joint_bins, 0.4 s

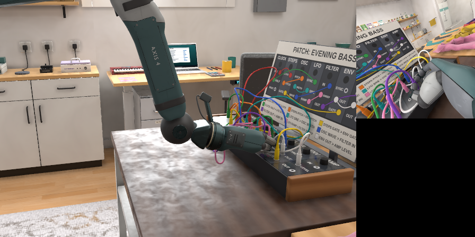R joints 30 69 94 -56 76, 675 -318 887, 92 14 -37, 15 -99 0, 0, tips 18 37 106, 19 55 109, 6 45 63. Torso joints 705. Camera -11 -821 1188, 61 75 -28, 77 -63 -1

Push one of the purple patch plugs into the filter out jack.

128 135 122 127 128 0 128 128 128 128 128 128 128 128 128 128
